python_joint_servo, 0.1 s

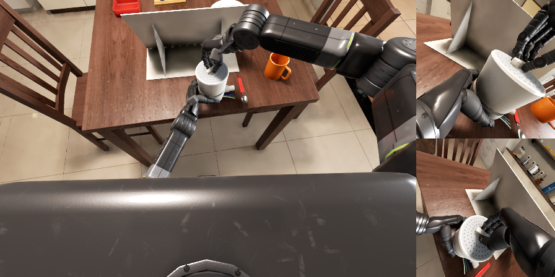R joints 72 31 -85 94 60 -52 24, 510 -29 162, 0 1 -100, 72 70 0, 8, tips 16 36 124, 21 59 126, 4 59 125, -12 57 121, -28 56 109. L joints 2 -3 -24 83 -30 -14 106, 505 -22 44, 52 -77 -36, -83 -56 0, 96, tips 3 8 122, 22 -105 123, 5 -103 124, -13 -120 113, -28 -116 93. Torso joints 349. Base. Camera 52 -2 655, 37 -1 -93, -3 -100 0
right.servo_j([1.260, 0.534, -1.482, 1.638, 1.041, -0.905, 0.424])
right.gripper.move(0.008)
right.move_thumb(0.016, 0.036, 0.124)
right.move_index(0.021, 0.059, 0.126)
right.move_middle(0.004, 0.059, 0.125)
right.move_ring(-0.012, 0.057, 0.121)
right.move_little(-0.028, 0.056, 0.109)
left.servo_j([0.036, -0.054, -0.410, 1.448, -0.517, -0.245, 1.845])
left.gripper.move(0.096)
left.move_thumb(0.003, 0.008, 0.122)
left.move_index(0.022, -0.105, 0.123)
left.move_middle(0.005, -0.103, 0.124)
left.move_ring(-0.013, -0.120, 0.113)
left.move_little(-0.028, -0.116, 0.093)
torso.move(0.349)
base.move(0.000, 0.000, 0.000)

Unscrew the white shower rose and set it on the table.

right.servo_j([1.270, 0.537, -1.475, 1.646, 1.051, -0.917, 0.424])
right.gripper.move(0.000)
right.move_thumb(0.018, 0.063, 0.113)
right.move_index(0.020, 0.042, 0.119)
right.move_middle(0.005, 0.052, 0.122)
right.move_ring(-0.012, 0.053, 0.120)
left.servo_j([0.035, -0.056, -0.409, 1.445, -0.518, -0.242, 1.845])
left.gripper.move(0.082)
left.move_thumb(0.006, -0.026, 0.123)
left.move_index(0.021, -0.083, 0.125)
left.move_middle(0.004, -0.088, 0.125)
left.move_little(-0.028, -0.117, 0.093)
